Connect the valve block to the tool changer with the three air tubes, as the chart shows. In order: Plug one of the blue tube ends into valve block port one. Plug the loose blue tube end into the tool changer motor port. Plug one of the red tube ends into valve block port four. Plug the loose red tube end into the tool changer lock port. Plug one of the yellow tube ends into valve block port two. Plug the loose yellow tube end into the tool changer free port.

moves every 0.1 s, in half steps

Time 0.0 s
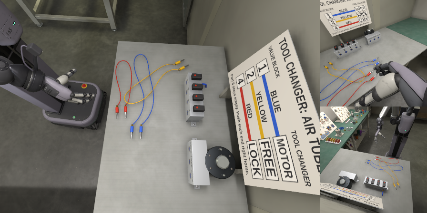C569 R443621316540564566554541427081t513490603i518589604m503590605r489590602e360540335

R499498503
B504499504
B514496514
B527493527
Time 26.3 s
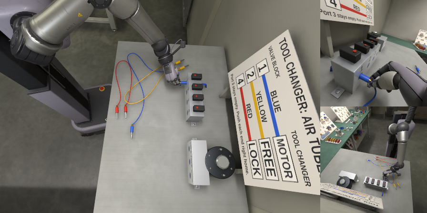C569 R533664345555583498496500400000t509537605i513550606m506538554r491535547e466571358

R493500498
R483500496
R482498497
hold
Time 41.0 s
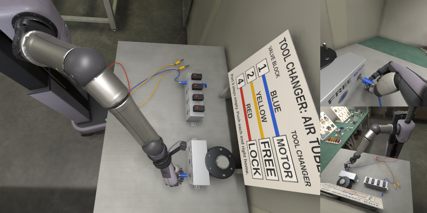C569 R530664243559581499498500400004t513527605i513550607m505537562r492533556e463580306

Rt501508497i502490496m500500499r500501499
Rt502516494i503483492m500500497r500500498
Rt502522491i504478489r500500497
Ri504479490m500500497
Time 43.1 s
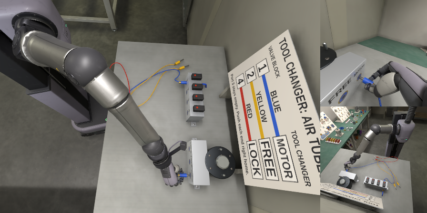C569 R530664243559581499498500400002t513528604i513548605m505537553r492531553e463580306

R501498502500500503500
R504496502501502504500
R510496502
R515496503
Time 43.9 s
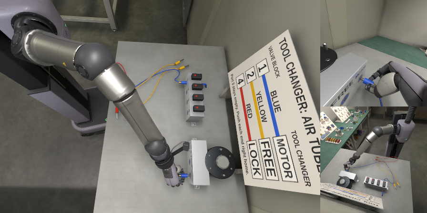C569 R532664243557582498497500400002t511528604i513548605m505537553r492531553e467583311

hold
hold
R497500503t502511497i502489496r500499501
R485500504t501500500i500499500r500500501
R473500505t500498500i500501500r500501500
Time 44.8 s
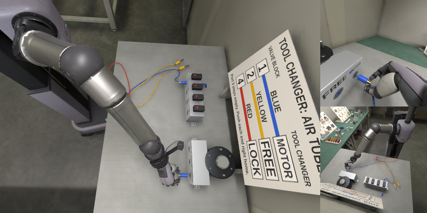C569 R527664243558582499497500400008t512524604i513552605m505537553r492531553e462578305

Rt500501500m500499506r500501502
Rt501501500m500499505r500502502
Rm500500503
Rt501504500i500495500m500501505
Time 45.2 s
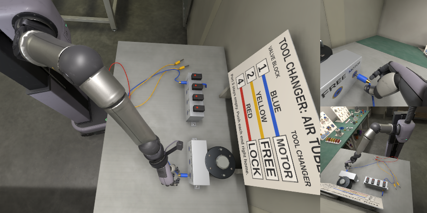C569 R527664243557582499498500400008t512525604i513554606m505536558r492533555e461578305

Rt501505500r500501501
Ri500494500
Rt500505500i500494500
Rt500505500i501494500
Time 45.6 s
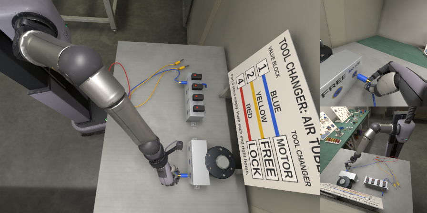C569 R527664243557582499498500400002t513528605i513549606m505537562r492534556e461578305

Rt500505500i500499499
Rt500507500i500500499
Rt500508499i500500499
Rt501511496i502486495r500500499
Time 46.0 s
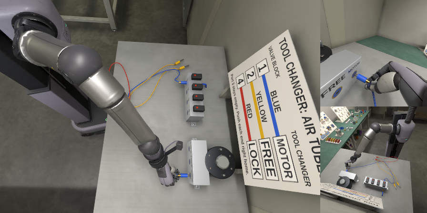C569 R526664243558582499497500400000t512530606i513548606m505537562r492534556e461578305

R503500503t502519492i504478491m500500497r500500497
R505500503t503526489i505472487
R510498505t503526489i505474487
R515496505m500500497r500500498
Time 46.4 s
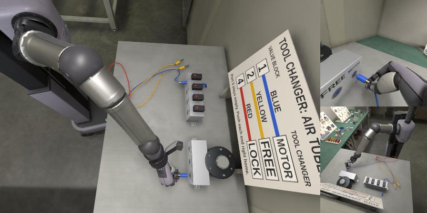C569 R527664243557582499497500400000t512531605i514545606m505537559r492534553e462578306

R521498506r500500498
R526498506m500500497r500500498
R531498508m500500497r500500498
R533498508r500500498
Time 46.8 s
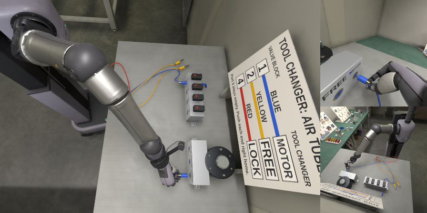C569 R528664243557582498497500400000t509531605i514545606m505537556r492534551e464580308

R536500509
R535502507m500500498r500501498
R532502510
R528502508
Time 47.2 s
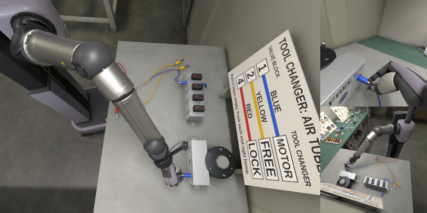C569 R531664243557582498497500400000t508531605i514545606m505537553r492535548e467583311

hold
Rm500501499r500501499
hold
hold
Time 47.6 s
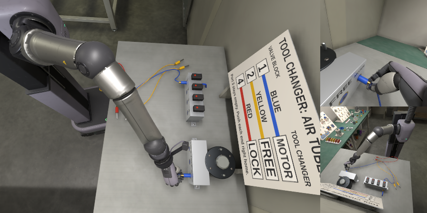C569 R531664243557582498496500400000t508531605i514545606m505538552r492536547e468584312

R515502508
R505502506
R494502505
R483502504
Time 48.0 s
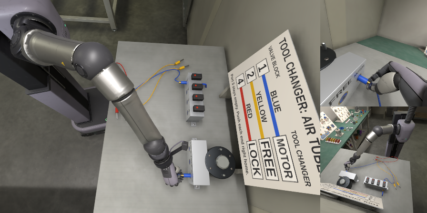C569 R530664243557582498497500400000t508531605i514545606m505538552r492536547e466582310

R483502504
hold
hold
hold
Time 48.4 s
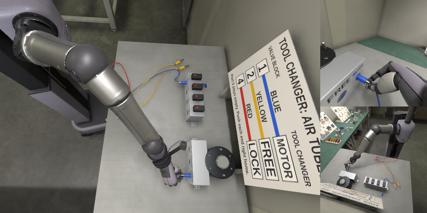C569 R530664243558582498497500400000t511531605i514545606m505538552r492536547e464579307

hold
Rt504524490i504475488e494500490
Rt504522491i504477489e487498482
Rt503521492i503478490e477496470
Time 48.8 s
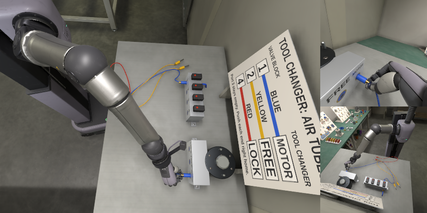C569 R529664243558582498497500400000t511531605i514544606m505538552r492536547e463579306

Rt503520492i503479490e468498459
Ri503480491e460500450
Rt502519493i502481492m500500501e460504450
R494500502t502510496i501491496m500499503r500499502
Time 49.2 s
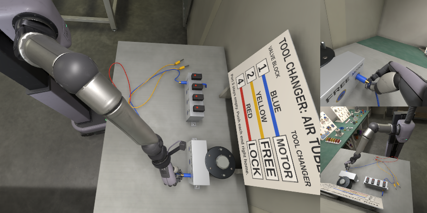C569 R529664243558582498497500400000t512531605i515544606m505538552r492536547e458579300

R493494504t501498499i499505500m500500506r500499504
R487476506t500491499i498512500m500499508r500500506
R475456511500506500500t500491499i498517500m500499507r500499505
R453432522500518500500t499491499i498516499r500499504
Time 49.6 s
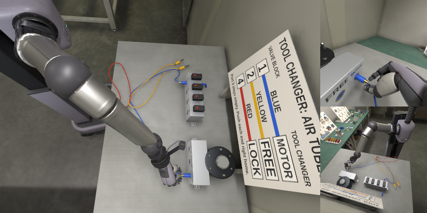C569 R528662244558582498497500400009t513523605i514553606m505537561r492535553e455577298

R434430543500532500500t500497500i499506499
R418450580501550502500i500500499
R408474615501562502500r500500501
R403494640500570503500t500501500i500498500
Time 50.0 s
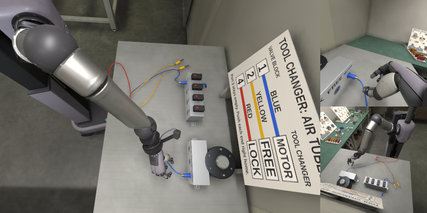C569 R517653253556582487476501403015t513520605i513559605m505536562r492534555e453564307

R403504651500574503500
R401510655500576503500
R401512655500576503500e519480578
R402512657500576503500e520488573
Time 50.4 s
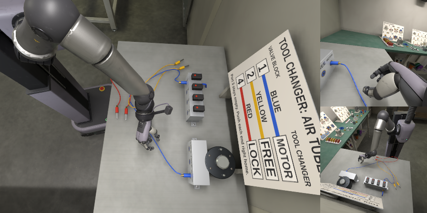C569 R503654275547582467441501419014t513521604i513558605m505536562r492534556e454558320

R402510657500576503500e520494564
R403510658501576504500e518500555
R405512657501576504500e519508534
R406510656503576503500
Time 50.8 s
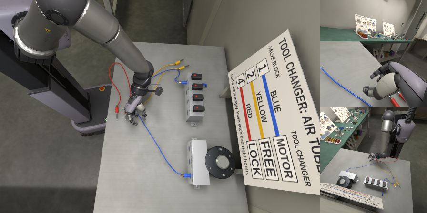C569 R487656298530582451414501449014t513521604i513558605m505536562r492534556e457557329

R408516649503574503500
R417528625501568502500
R431542595500558503500
R454550554500540503500
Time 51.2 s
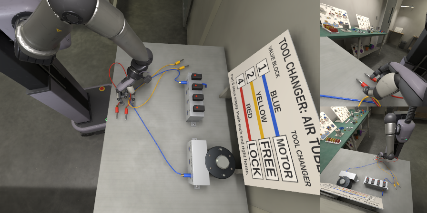C569 R474659317511582444402501483014t513521604i513558605m505536562r492534556e460560333

R474546522501524502500
R488532505
hold
hold
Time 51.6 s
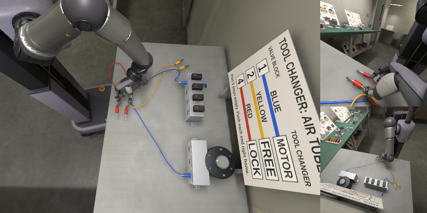C569 R471665319504582444400500493014t513521604i513558605m505536562r492534556e464565333

R498502501500502500500
hold
hold
R501506492
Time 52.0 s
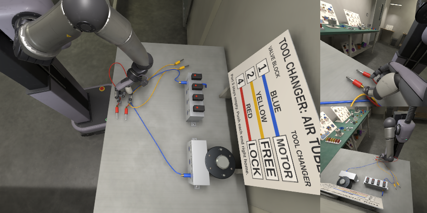C569 R471666319504583444400500494014t513521604i513558605m505536562r492534556e464565333

R502516480
R503526469
R503534463500502500500
R504536468
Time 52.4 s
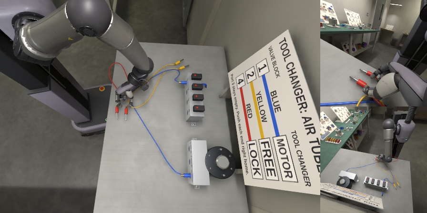C569 R471669315503583444400500494014t513521604i513558605m505536562r492534556e466568331

R502532475
R500520484500500500500
R499510493
hold
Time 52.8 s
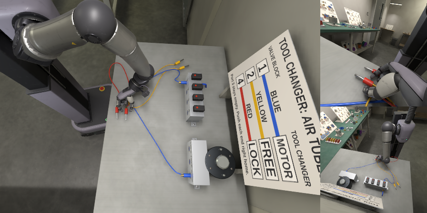C569 R472673312503583444400500495014t513521604i513558605m505536562r492534556e468571330

hold
R498500501
hold
Rt500504500i500496500
Ri500495500
R498502501t499505500i500495500
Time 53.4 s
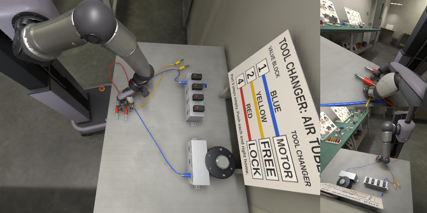C569 R472673312503583444400500494010t513523605i513555605m505536562r492534556e468571330

Rt499504500i500495500
Rt499504500i500495500
Rt499505500i501494500
Rt499505500i501494500
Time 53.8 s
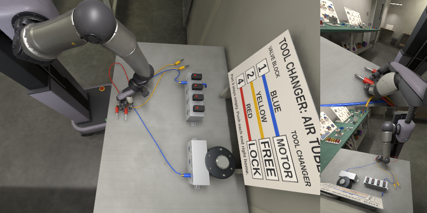C569 R471673312503583444400500494005t514526605i513551606m505536562r492534556e468571330

Rt499504499i501495499
Rt500512496i502488495m500500498r500500498
Rt501519492i503481491m500500497
Rt501522491i503479490r500500497
